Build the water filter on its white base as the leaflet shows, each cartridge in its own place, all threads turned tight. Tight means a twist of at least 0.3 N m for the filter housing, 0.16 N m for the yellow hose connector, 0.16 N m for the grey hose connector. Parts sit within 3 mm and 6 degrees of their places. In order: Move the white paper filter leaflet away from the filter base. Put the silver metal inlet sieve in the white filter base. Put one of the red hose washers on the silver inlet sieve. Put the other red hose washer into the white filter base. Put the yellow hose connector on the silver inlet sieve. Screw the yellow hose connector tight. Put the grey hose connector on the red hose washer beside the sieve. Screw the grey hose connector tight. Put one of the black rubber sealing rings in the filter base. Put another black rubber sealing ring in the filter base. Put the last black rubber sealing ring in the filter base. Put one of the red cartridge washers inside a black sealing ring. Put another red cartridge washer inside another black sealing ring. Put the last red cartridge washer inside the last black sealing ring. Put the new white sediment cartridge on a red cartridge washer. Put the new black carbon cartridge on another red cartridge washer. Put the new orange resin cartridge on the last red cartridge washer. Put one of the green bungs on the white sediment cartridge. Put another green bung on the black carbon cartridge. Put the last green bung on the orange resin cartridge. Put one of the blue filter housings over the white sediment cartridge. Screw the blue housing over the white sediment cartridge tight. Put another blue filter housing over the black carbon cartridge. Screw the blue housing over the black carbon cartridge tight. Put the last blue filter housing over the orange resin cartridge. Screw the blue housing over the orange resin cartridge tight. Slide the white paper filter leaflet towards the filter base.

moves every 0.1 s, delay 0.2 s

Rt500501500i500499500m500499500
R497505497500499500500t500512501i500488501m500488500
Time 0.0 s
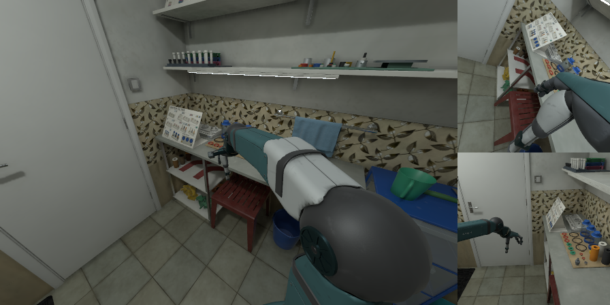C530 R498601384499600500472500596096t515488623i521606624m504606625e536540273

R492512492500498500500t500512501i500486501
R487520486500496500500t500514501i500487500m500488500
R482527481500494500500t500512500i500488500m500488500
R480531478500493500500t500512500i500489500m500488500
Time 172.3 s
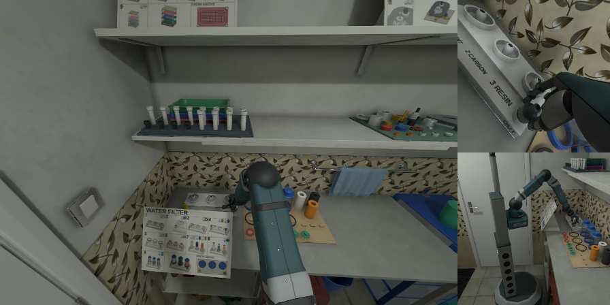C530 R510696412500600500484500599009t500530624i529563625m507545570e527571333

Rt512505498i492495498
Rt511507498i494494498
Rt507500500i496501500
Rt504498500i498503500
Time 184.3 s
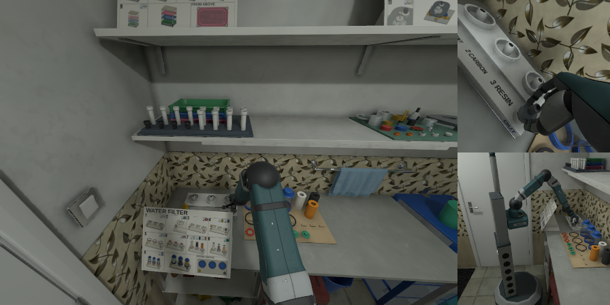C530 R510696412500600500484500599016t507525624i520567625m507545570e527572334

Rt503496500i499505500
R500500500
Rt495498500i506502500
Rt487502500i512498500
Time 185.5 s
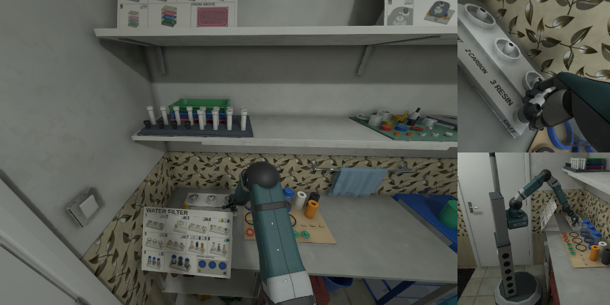C530 R510696412500600500484500599006t497532624i532561625m507545570e527572334

Rt509503499i494496498
Rt510503499i493497498
Rt511503499i492497498
Rt512504499i492496499
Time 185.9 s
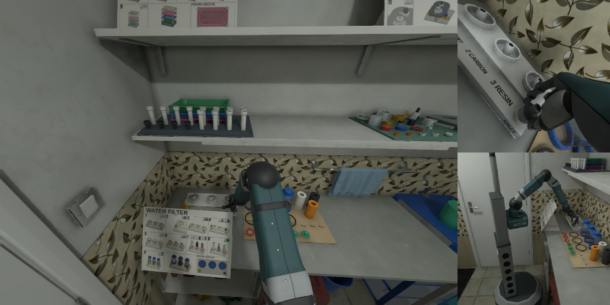C530 R510696412500600500484500599009t501530624i529563626m507545570e527572334

Rt511506498i493495498
Rt510507498i495494498
Rt505500500i496501500
Rt503497500i498503500
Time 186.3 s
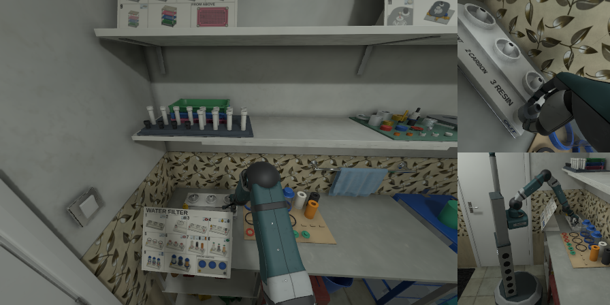C530 R510696412500600500484500599016t510525624i519568626m507545570e527572334

Rt502496500i499505500
Rt498497500i503503500
Rt490500500i510500500
Rt484505500i516495500
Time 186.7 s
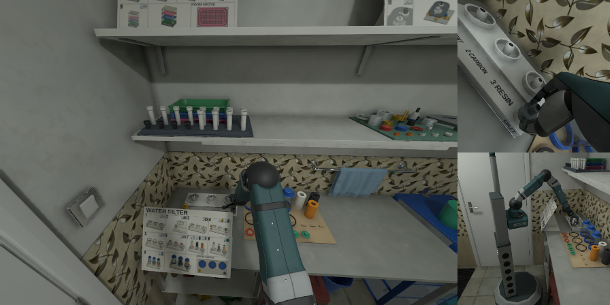C530 R510696412500600500484500599021t515522624i515571625m507545570e527572334

Rt483509500i515492500
Rt491509499i509492499
Rt499509499i500492499
Rt505509500i495491499
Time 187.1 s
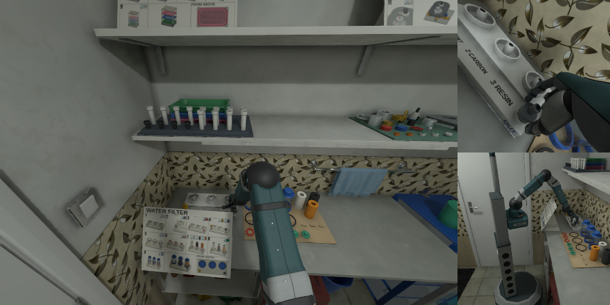C530 R510696412500600500484500599017t499524625i531568626m507545570e527572334

Rt507509500i494492499
Rt507505500i496495499
Rt508504500i496496498
Rt509503500i494496498
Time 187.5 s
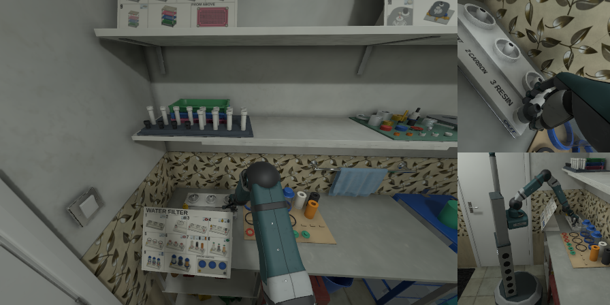C530 R510696412500600500484500599006t498532624i531561625m507545570e527572334

Rt510503499i493497498
Rt511503499i492497498
Rt512504499i492496498
Rt513505498i493495498
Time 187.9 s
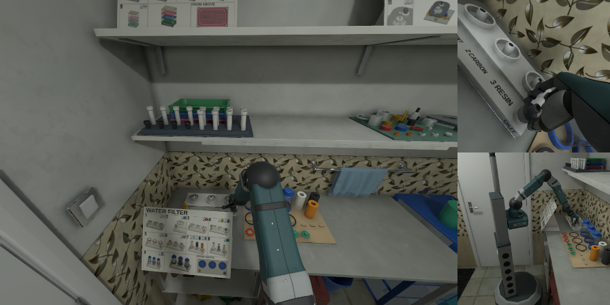C530 R510696412500600500484500599010t501529624i527564625m507545570e527572334

Rt511507498i494494498
Rt509508498
Rt504499500i497502500
Rt503496500i499505500
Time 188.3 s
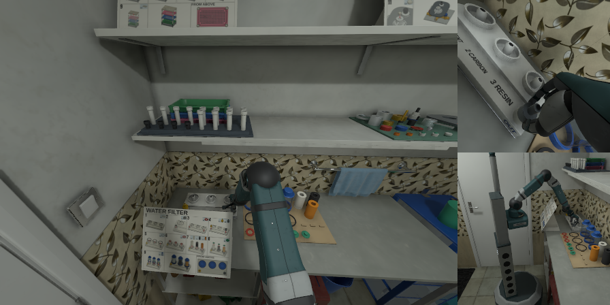C530 R510696412500600500484500599017t511524624i518568625m507545570e527572334

Rt500496500i501505500
Rt493498500i507502500
Rt486503500i514497500
Rt483508500i516493500
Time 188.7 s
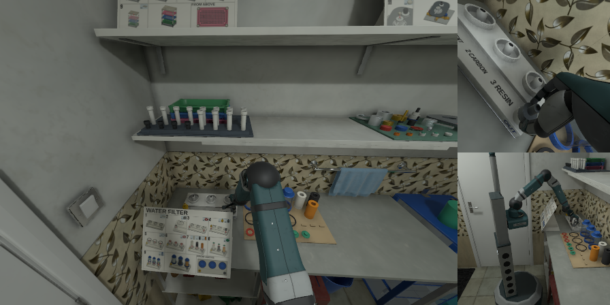C530 R510696412500600500484500599022t514521624i515572625m507545570e527572334

Rt488510500i512491500
Rt496509500i504492500
Rt504509500i497491499
Rt507509499i494491498
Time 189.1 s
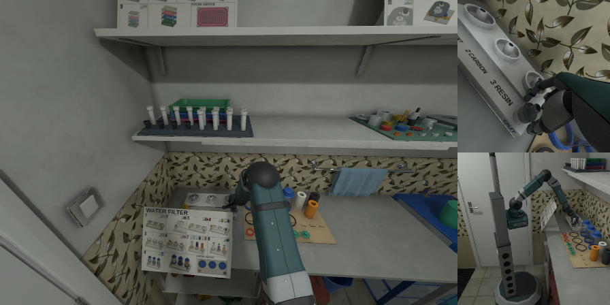C530 R510696412500600500484500599014t496526625i533566625m507545570e527572334

Rt507505500i495494499
Rt507504500i495495499
Rt508503500i494496499
Rt510503499i494497498
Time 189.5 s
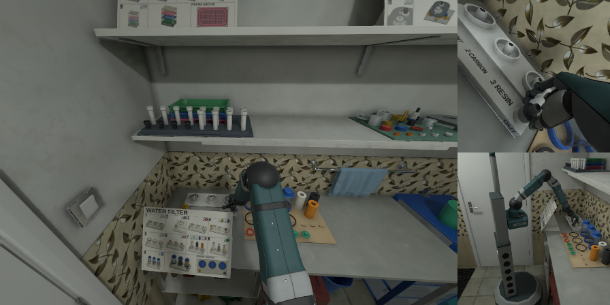C530 R510696412500600500484500599006t498532624i532561625m507545570e527572334

Rt511503499i493497498
Rt512504499i492497498
Rt512505499i492496498
Rt512507498i493494498
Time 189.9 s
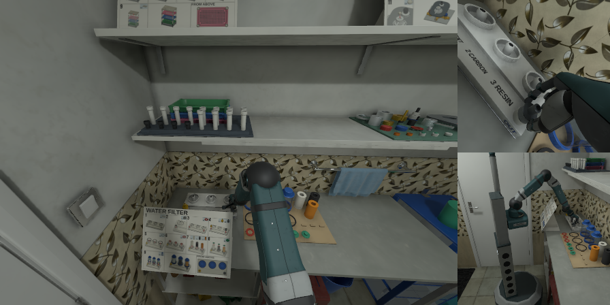C530 R510696412500600500484500599012t502528624i526564626m507545570e527572334

Rt511508498i495494498
Rt507499500i496502500
Rt505497500i499505500
Rt503496500i500505500
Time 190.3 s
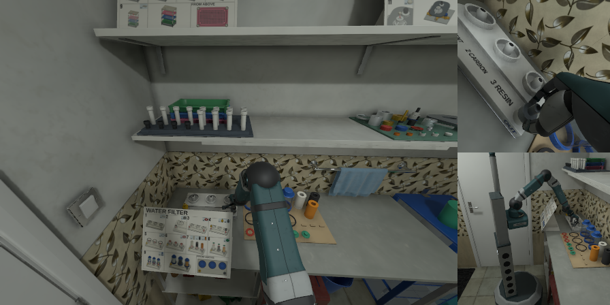C530 R510696412500600500484500599017t510524624i516567625m507545570e526572334

Rt497498500i505503500
Rt488501500i511499500
Rt483506500i516494500
Rt484509500i514491500
